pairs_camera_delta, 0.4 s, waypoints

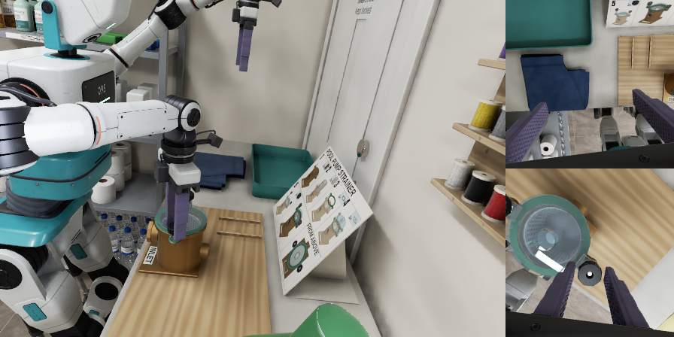R -171 129 729, -13 90 41, 50 41 -76, 44. L -36 -336 1063, -14 91 40, 12 42 -90, 128. Base. Camera 602, 14 -90 -40

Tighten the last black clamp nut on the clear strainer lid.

R: rotation rx=+0.1 ry=-0.1 rz=+0.2 grip=-24 | L: position x=+0 y=+0 z=+0 | base forward=+0 left=+0 turn_left=+0.0
